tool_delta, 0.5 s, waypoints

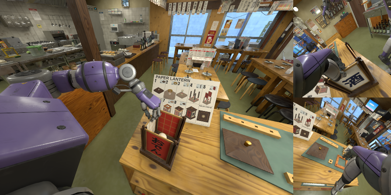R 505 202 -49, 0 100 0, 65 0 76, 96, tips 15 -12 123, 21 106 124, 4 106 125, -13 107 122. L 22 347 304, 9 99 -5, -87 10 48, 0, tips 15 -38 124, 24 -53 126, 7 -53 125, -10 -43 56. Base. Head 40 37. Camera 556, 0 60 80, 100 0 0

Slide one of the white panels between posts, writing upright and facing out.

R500500500t500500500 L500500501500500500516t500508500i500490500m499491500r500502505 E500500
